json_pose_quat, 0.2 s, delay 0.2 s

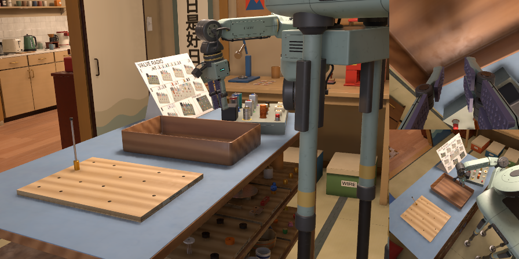R 536 40 149, -2 -17 -99, 99 -15 0, 26. Base. Camera -558 1004 439, 77 -59 -25, -62 -78 -4
{"arm": {"position": [0.536, 0.040, 0.149], "rotation": [0.057, 0.754, 0.651, -0.064], "gripper": 0.026}, "base": [0.000, 0.000, 0.000]}

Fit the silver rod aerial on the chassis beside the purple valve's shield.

{"arm": {"position": [0.548, 0.141, 0.161], "rotation": [0.087, 0.676, 0.727, -0.082]}}
